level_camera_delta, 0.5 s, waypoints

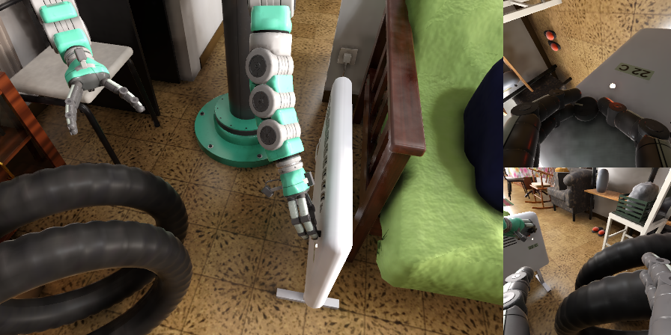R -328 498 566, 48 38 -79, -83 -11 -55, 126, tips 0 -75 146, 12 74 147, -12 74 147. L 135 689 381, 31 61 -73, 37 63 68, 22, tips 0 21 145, 12 -15 145, -12 -22 147. Camera 1220, 0 77 64, 100 0 0

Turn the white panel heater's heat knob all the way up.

R499500500 L501498498531502493486t500494498i500500500m500507498
